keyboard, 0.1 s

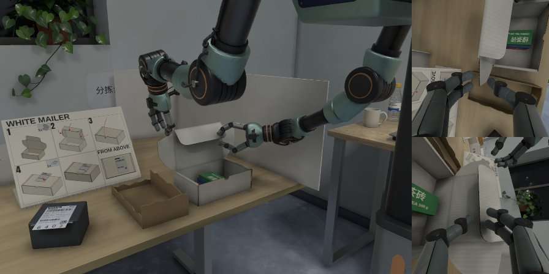R 58 319 1129, -96 15 23, -12 -98 16, 19, tips 0 -20 145, 12 19 147, -12 14 145. L -142 260 1042, 2 91 41, 62 30 -72, 24, tips 0 21 145, 12 -20 147, -12 -20 147. Base. Camera 495, 0 27 96, 100 1 0

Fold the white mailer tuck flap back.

R> d2 r8 s4 k1 l1 x1 middle 0 2 0 L> x1
